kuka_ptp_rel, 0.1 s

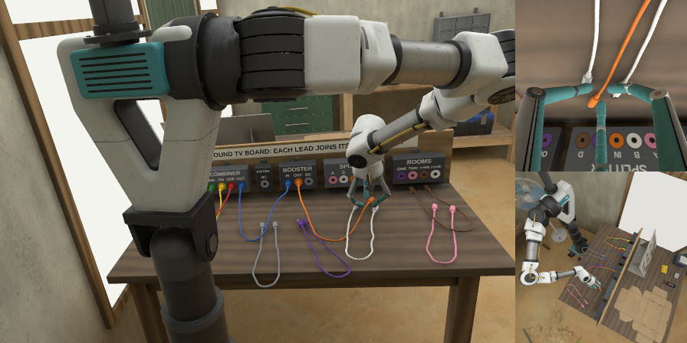R joints 75 62 -118 110 36 -44 11, 574 -324 29, 42 1 -91, 37 91 19, 26, tips 0 -22 199, 16 9 199, -16 9 199. Torso joints 482. Base. Camera -497 -338 616, 87 29 -40, 27 -96 -11

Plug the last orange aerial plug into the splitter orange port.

PTP_REL {A1 2.58, A2 -1.71, A3 -1.62, A4 -2.67, A5 7.22, A6 0.87, A7 -7.45}
GRIP(32.4)
